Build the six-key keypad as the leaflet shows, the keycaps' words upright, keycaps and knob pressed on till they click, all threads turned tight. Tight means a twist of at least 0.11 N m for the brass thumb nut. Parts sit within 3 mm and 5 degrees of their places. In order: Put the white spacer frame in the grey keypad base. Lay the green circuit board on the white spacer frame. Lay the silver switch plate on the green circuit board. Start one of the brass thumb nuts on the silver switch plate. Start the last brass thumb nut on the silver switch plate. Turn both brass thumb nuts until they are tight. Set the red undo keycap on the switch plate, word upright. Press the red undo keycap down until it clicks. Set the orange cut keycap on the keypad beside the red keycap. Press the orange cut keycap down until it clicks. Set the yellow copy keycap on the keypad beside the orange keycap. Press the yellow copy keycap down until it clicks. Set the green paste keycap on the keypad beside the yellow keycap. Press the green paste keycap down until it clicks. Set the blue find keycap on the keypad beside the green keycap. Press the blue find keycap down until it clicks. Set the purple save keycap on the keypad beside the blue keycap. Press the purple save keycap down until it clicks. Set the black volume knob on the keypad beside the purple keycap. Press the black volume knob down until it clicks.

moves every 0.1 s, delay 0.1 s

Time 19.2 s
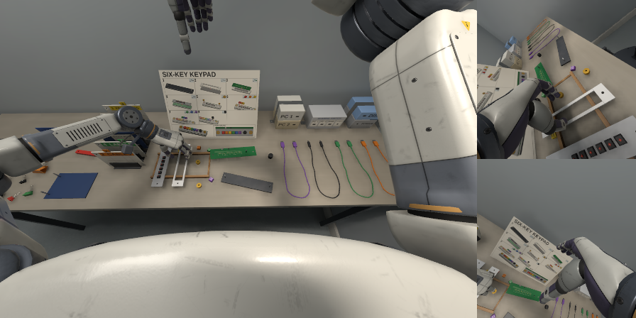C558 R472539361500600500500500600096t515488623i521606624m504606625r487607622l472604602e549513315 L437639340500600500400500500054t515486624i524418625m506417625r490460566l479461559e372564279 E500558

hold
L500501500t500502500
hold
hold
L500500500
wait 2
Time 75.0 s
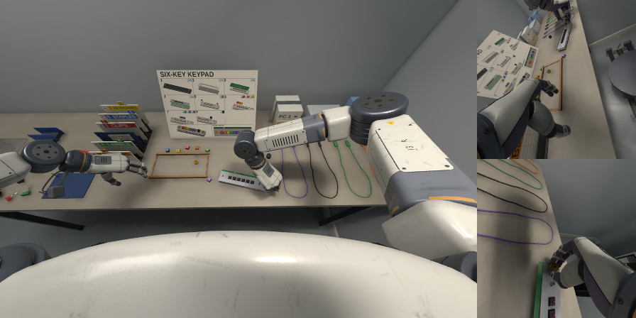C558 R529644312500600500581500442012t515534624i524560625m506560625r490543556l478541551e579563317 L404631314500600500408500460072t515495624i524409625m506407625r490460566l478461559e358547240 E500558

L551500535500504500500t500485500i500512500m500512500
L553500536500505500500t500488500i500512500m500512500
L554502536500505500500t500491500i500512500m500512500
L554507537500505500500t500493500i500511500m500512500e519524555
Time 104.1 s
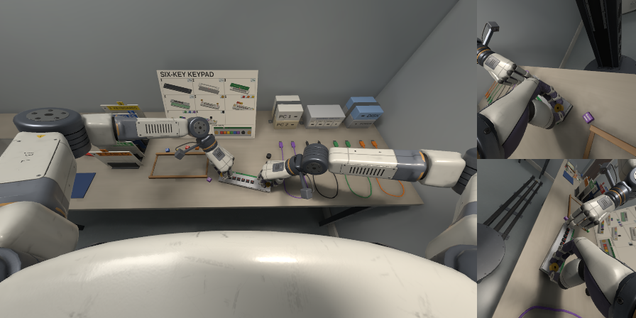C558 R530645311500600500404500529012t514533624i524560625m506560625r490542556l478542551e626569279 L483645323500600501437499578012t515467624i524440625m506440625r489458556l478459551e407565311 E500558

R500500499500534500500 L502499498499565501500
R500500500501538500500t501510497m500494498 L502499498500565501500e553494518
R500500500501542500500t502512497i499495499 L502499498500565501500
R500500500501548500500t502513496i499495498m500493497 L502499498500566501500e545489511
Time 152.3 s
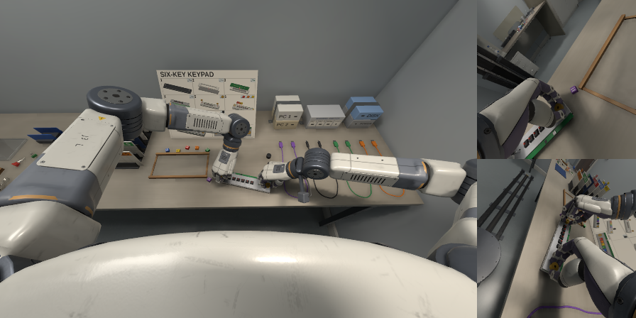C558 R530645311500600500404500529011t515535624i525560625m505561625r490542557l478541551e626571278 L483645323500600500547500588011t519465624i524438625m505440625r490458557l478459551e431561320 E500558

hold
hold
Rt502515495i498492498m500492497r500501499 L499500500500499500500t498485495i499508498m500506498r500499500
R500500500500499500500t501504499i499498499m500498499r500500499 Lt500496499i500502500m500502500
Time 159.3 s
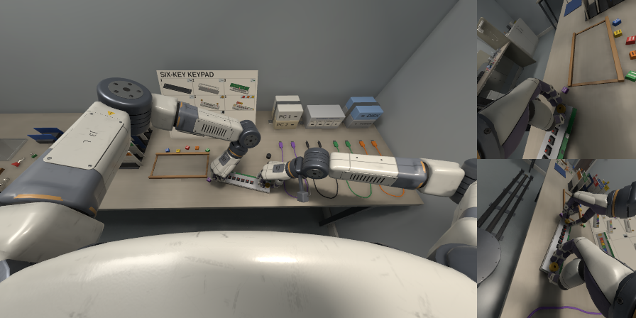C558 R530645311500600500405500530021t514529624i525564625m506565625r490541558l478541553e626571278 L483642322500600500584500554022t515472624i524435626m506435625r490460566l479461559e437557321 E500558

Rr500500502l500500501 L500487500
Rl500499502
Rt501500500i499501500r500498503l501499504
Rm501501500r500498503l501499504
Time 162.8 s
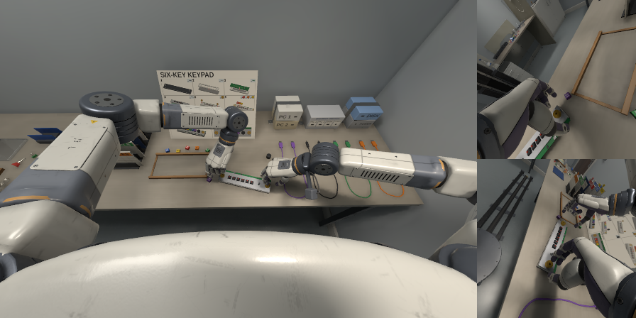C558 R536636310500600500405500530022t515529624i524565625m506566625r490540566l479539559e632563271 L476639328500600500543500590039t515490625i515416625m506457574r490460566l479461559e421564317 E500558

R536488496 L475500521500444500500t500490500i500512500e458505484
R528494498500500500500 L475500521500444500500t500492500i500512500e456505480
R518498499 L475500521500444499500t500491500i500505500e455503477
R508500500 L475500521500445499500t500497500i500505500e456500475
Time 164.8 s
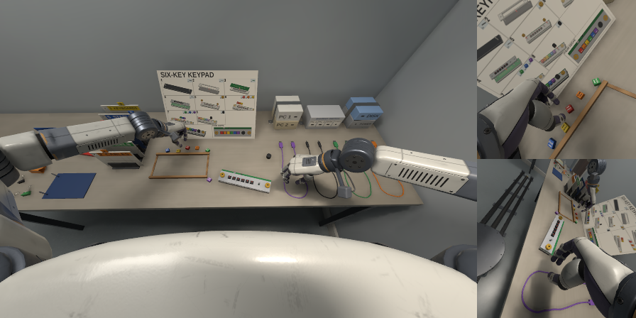C558 R550631309500600500405500530022t515529624i524565625m506566625r490540566l479539559e637557260 L435642363500600500466500406012t515472625i515435625m506456574r490460566l478461560e375563284 E500558

hold
hold
hold
hold
L502502499
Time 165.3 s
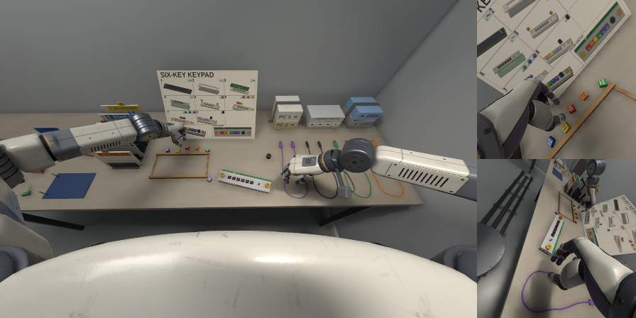C558 R550631309500600500405500530022t515529624i524565625m506566625r490540566l479539559e637557260 L435642364500600500470500405012t515472625i515435625m506456574r490460566l478461560e375563284 E500558

L504505498499499500500
L507509497
L509513497500499501500
L508516497
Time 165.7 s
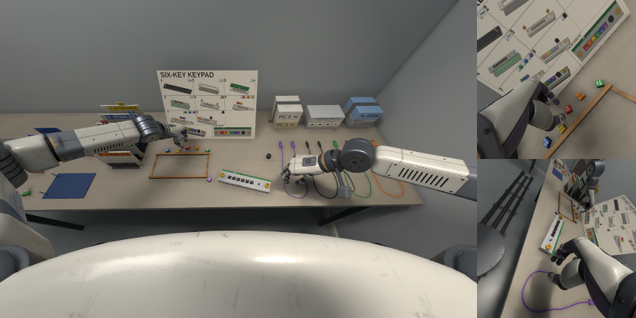C558 R550631309500600500405500530022t515529624i524565625m506566625r490540566l479539559e637557260 L437646363500600499471499404012t515472625i515435625m506456574r490460566l478461560e376565285 E500558

L505515498
L501512499
L500508500
hold
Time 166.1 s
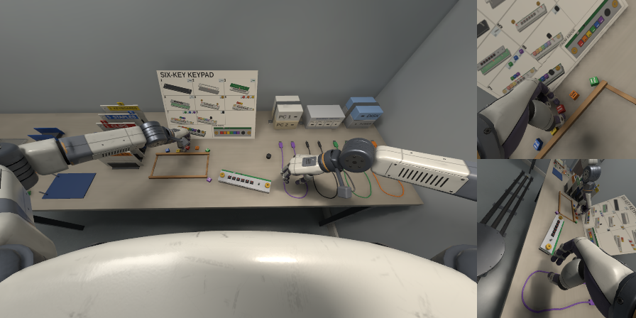C558 R550631309500600500405500530022t515529624i524565625m506566625r490540566l479539559e637557260 L438650362500600500471500404012t515472625i515435625m506456574r490460566l478461560e377568286 E500558

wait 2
Lt500494500i500504500
hold
Lt500494500i500505500
Lt500495500i500505500
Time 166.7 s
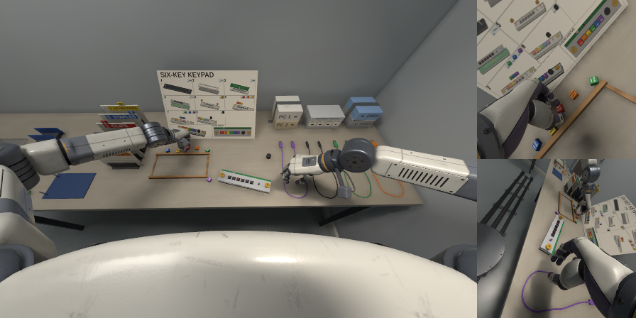C558 R550631309500600500405500530022t515529624i524565625m506566625r490540566l479539559e637557260 L438651362500600500471500404006t515468625i515438625m506456574r490460566l478461560e377568286 E500558

R500500500 Lt501494498i501505498m500500499r500500499l501500499
Lt501489496i501510496m500500497r500500497l501500497
Lt501485495i502513495
Lm500500497r500500497l501500497
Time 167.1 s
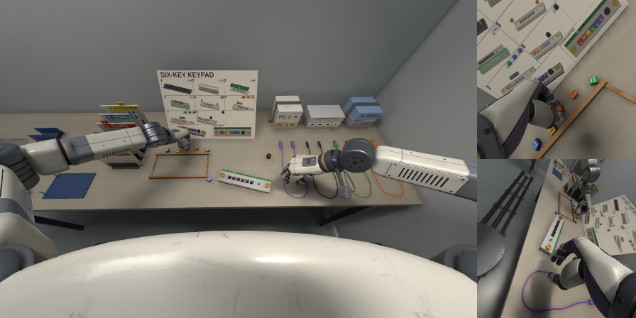C558 R550631309500600500405500530022t515529624i524565625m506566625r490540566l479539559e637557260 L438651362500600500471500404004t515467624i516440625m506456572r490460564l479461558e377568286 E500558

L500499500m500500497r500500497l501500497
L500496500m500500497r500500497
L502490499500503500500t502486496m500500497r500500497l500500498
L506483496500509500500m500500497r500500497l500500498
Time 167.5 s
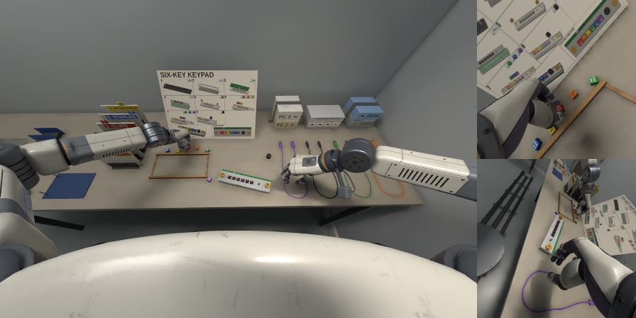C558 R550631309500600500405500530022t515529624i524565625m506566625r490540566l479539559e637557260 L438650362500600500471500404003t514466624i516440625m507456569r490460561l480461555e377567286 E500558

L512478491500519500500
L519476486500530500500m500500497r500499498l500499498
L524478483500537499500e500473508
L525484482500539499500m500500497e503474511
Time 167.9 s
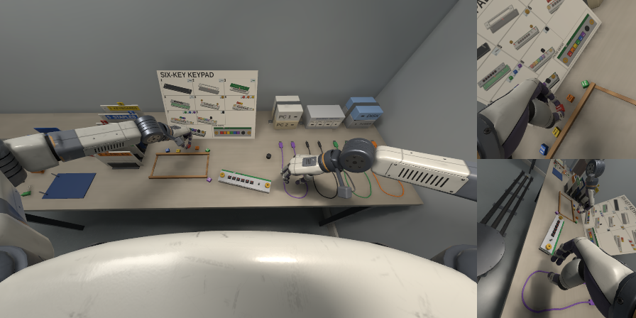C558 R550631309500600500405500530022t515529624i524565625m506566625r490540566l479539559e637557260 L444642358499600500444499417003t515466624i516440625m507456566r490460558l479460552e375559287 E500558

L524490483500538500500m500499498r499499499l500499499e506487511
L526494481499541500500e508509508
L529497479499545500500e511524508
L531500476499549499500m500500499r500499499l500499499e517525514
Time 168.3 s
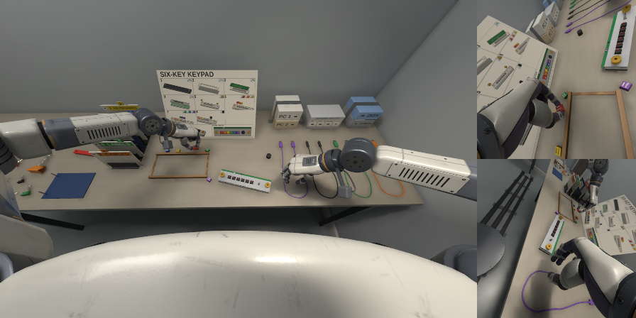C558 R550631309500600500405500530022t515529624i524565625m506566625r490540566l479539559e637557260 L453638351499600500409499458003t515466624i516440625m507455563r490459557l478459551e378560290 E500558

L533500475500553499500e524518522
L535499475500555499500e531512528
L535500475500555499500e538510532
L535500474500555500500e543508533
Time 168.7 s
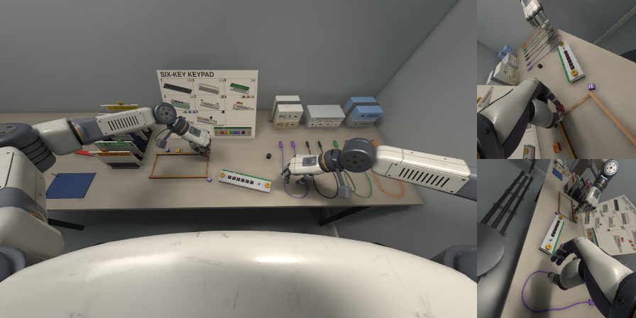C558 R550631309500600500405500530022t515529624i524565625m506566625r490540566l479539559e637557260 L465637342500600500402500518003t515466624i516440625m507455562r490458556l478458551e386565297 E500558

L534500475500555500500e548505533
L535500474500555500500e552504531
L534500475500555500500e556503528
L534500475500554500500e557501524
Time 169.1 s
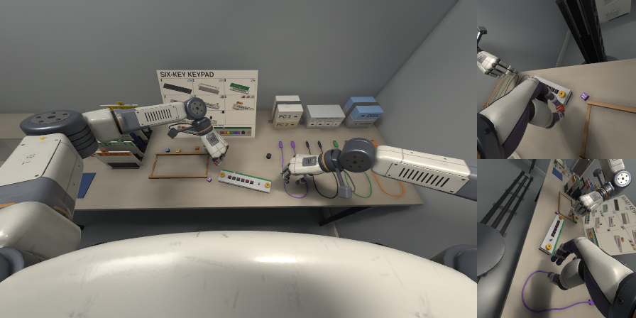C558 R550631309500600500405500530022t515529624i524565625m506566625r490540566l479539559e637557260 L480637331500600500449500586003t515466624i516440625m507455562r490458556l478458551e409567312 E500558

L531500477500550500500e556499520
L527501479500543501500
L520502485500532501500
L513503490500521500500
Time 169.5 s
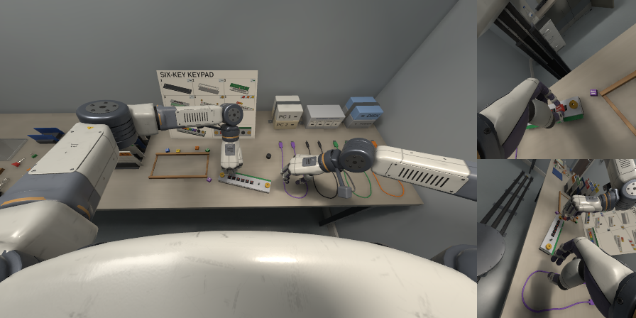C558 R550631309500600500405500530022t515529624i524565625m506566625r490540566l479539559e637557260 L492638322500600500512500599003t515466624i516440625m507455562r490458556l478458551e429567318 E500558

L506504495500510500500
L502503498500504500500
hold
hold
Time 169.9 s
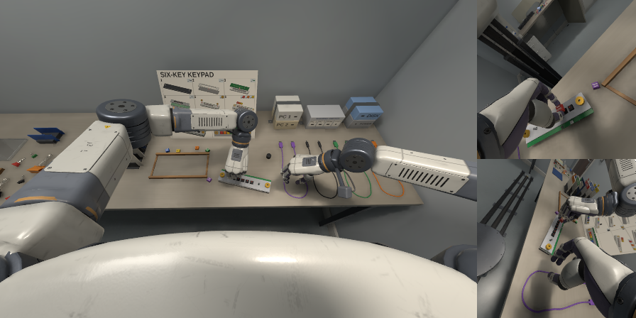C558 R550631309500600500405500530022t515529624i524565625m506566625r490540566l479539559e637557260 L494639320500600500525500597003t515466624i516440625m507455562r490458556l478458551e432568318 E500558

hold
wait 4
L499500500
L498499500
L495498501500499500500
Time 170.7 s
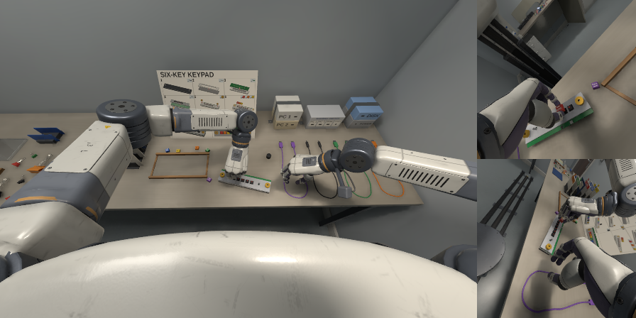C558 R550631309500600500405500530022t515529624i524565625m506566625r490540566l479539559e637557260 L494639320500600500525500597003t515466624i516440625m507455562r490458556l478458551e432568318 E500558

L493498502
L492501502
L493504502500499500500
L495507501
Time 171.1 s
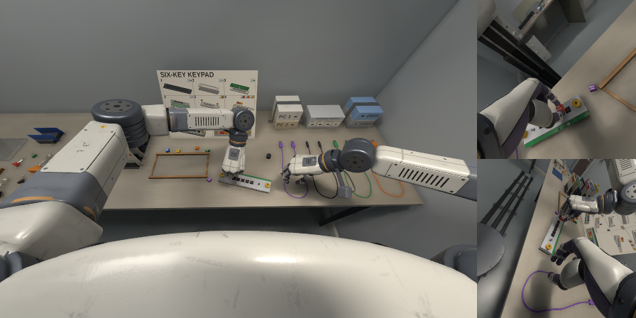C558 R550631309500600500405500530022t515529624i524565625m506566625r490540566l479539559e637557260 L491639321500600500524500597003t515466624i516440625m507455562r490458556l478458551e429568318 E500558

L497509501
L498510500
L499509500
L500507500
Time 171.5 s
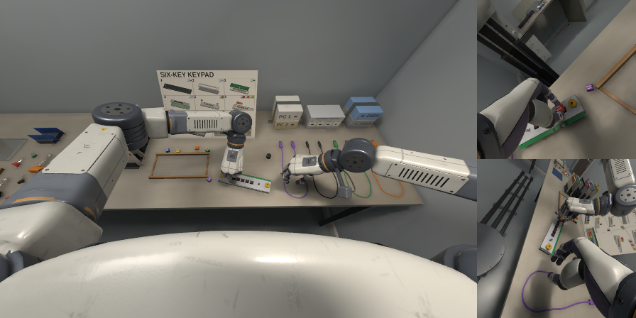C558 R550631309500600500405500530022t515529624i524565625m506566625r490540566l479539559e637557260 L490642321500600500523500597003t515466624i516440625m507455562r490458556l478458551e429570317 E500558

L500505500
hold
L500502500
hold
hold
L500500500
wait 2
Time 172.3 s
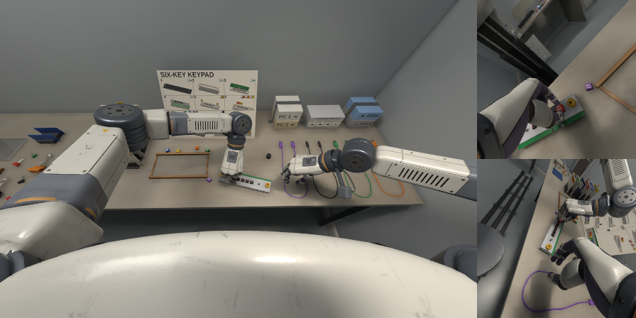C558 R550631309500600500405500530022t515529624i524565625m506566625r490540566l479539559e637557260 L490643321500600500523500597003t515466624i516440625m507455562r490458556l478458551e429570317 E500558

hold
L500500500
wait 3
Lt502491497i502509497r500499500
Lt500497499i500503499
Lt500501500i500499500r500501500
Lt500503500i500497500r500501500
Lt500506500i500495500m500500501
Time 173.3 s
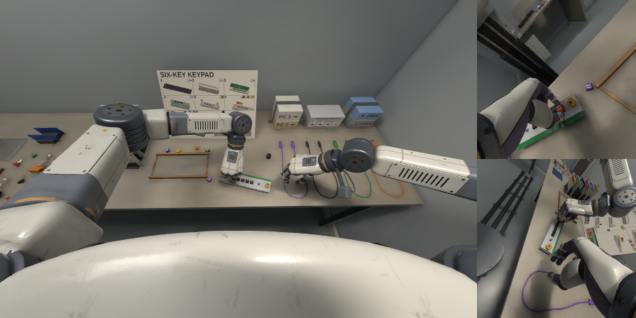C558 R550631309500600500405500530022t515529624i524565625m506566625r490540566l479539559e637557260 L490643321500600500523500597007t515468625i516438625m507455562r490458556l478458551e429570317 E500558

Lt500509500i499492500m500500502r500501502l500501501
Lt500506500i499495500m500502507r500501506l501502505
Lm500501508r500501505l500502504
Lm500501507l501501506
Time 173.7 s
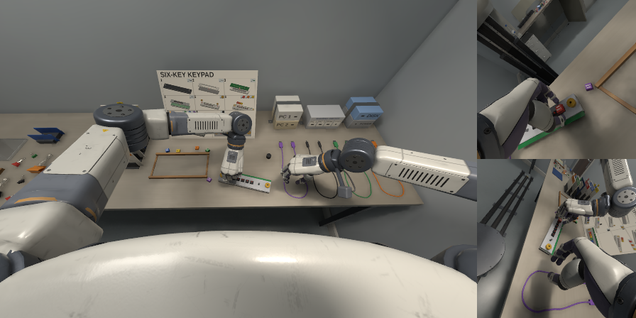C558 R550631309500600500405500530022t515529624i524565625m506566625r490540566l479539559e637557260 L490643321500600500523500597016t515475624i515431625m507457569r490460561l478460554e429570317 E500558

L500499500m500501504r500500502
L500496500m499500502r500500502l501500504
L501492502t500499500m499500502r500500502l500500502
L502489505r500500502
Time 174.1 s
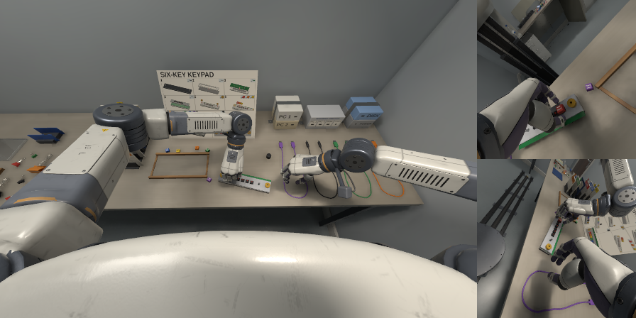C558 R550631309500600500405500530022t515529624i524565625m506566625r490540566l479539559e637557260 L491642321500600500523500597016t515475624i515431625m506457573r490460563l479461559e429570317 E500558

L503492510m500499502r500500502
L504496513m500499501r500500502
L504499512
L503500508
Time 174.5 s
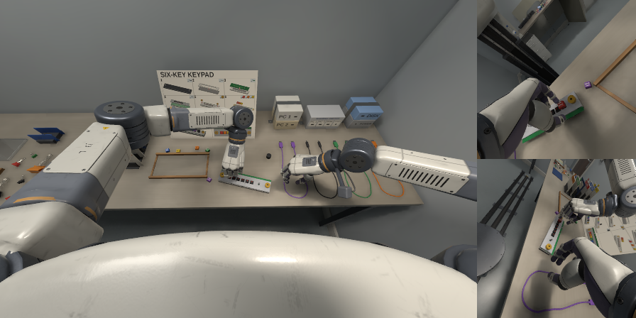C558 R550631309500600500405500530022t515529624i524565625m506566625r490540566l479539559e637557260 L492640325500600500523500597016t515474624i515431625m506457574r490460566l479461559e431569318 E500558

L501501504
hold
hold
hold
hold
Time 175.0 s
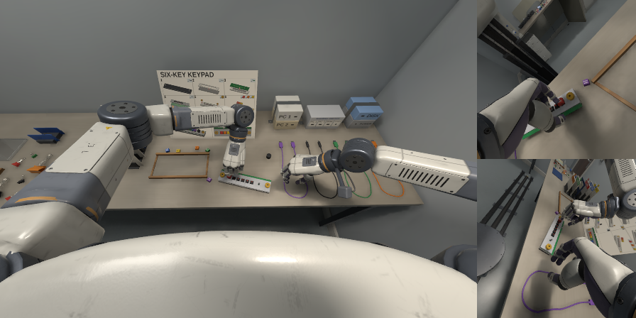C558 R550631309500600500405500530022t515529624i524565625m506566625r490540566l479539559e637557260 L492640326500600500523500597016t515474624i515431625m506457574r490460566l479461559e432569318 E500558

L500501500
L500502500
L500504500
L500505500
L500506500
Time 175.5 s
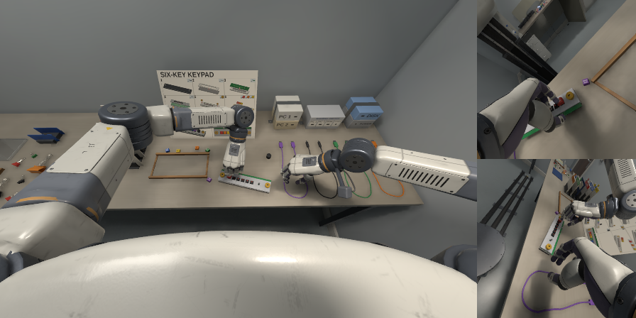C558 R550631309500600500405500530022t515529624i524565625m506566625r490540566l479539559e637557260 L492641326500600500523500597016t515474624i515431625m506457574r490460566l479461559e432569318 E500558

L500508501
L500510501
L500511501i500500501
L500511501
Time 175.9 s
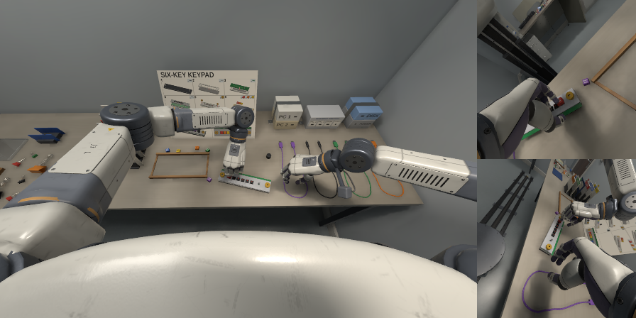C558 R550631309500600500405500530022t515529624i524565625m506566625r490540566l479539559e637557261 L492641327500600499524501597015t515474624i515432625m506457574r490460566l479461559e433570319 E500558

hold
L500512502
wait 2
L499508502i499499502
L499504502501499499500
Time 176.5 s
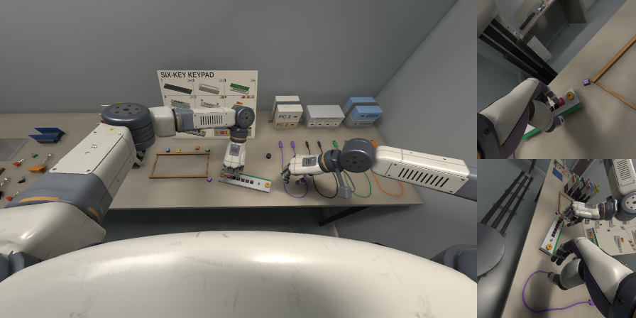C558 R550631309500600500405500530022t515529624i524565625m506566625r490540566l479539559e637557261 L492641327499600499524501597015t515474624i515432625m506457574r490460566l479461559e434570319 E500558

L497495504501496499500
L493485507501491499500e485489501
L484475515501480500500i500500499e473484499
L474471523501470500500i500501499e461484495
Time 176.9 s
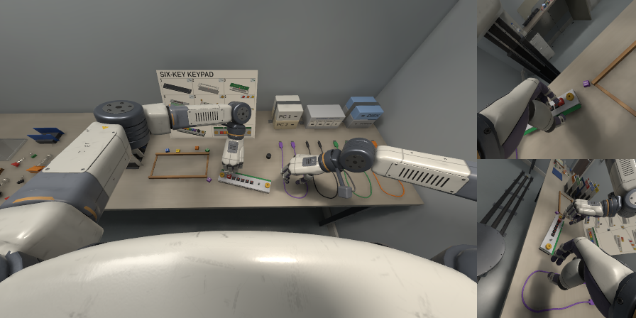C558 R550631309500600500405500530022t515529624i524565625m506566625r490540566l479539559e637557260 L489636329500600499511501599016t515474624i515431627m506457574r490460566l479461559e428567318 E500558

L464476531500458500500e451488489
L458483537500450500500e447492484
L455493541500446500500e449498480
L456503540500446500500e454501478
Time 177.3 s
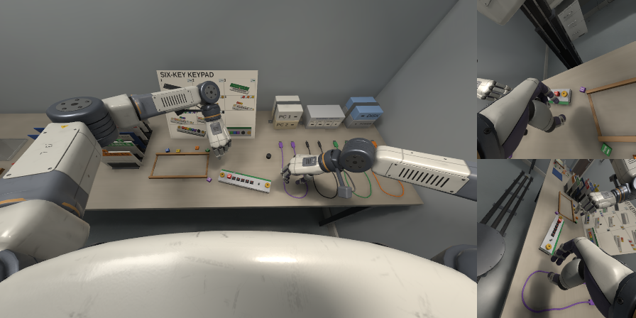C558 R550631309500600500405500530022t515529624i524565625m506566625r490540566l479539559e637557260 L475628343500600500450500586016t515474624i515432626m506456574r490460566l479461559e409564313 E500558

L456514540500446500500e459505476
L456522540500446500500e465508476
L459528536500451500500e473510479
L465529531501457500500
